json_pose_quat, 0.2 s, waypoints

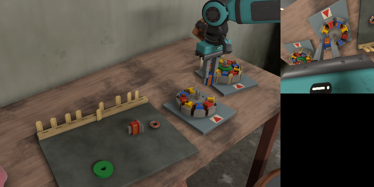R 374 -391 152, 0 0 -100, 97 24 0, 24. Camera 855 439 710, -22 -79 -57, -96 27 0
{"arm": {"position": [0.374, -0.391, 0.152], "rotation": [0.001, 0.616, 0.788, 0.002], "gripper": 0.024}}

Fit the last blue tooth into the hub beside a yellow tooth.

{"arm": {"position": [0.363, -0.402, 0.115], "rotation": [0.000, 0.613, 0.790, 0.003], "gripper": 0.000}}
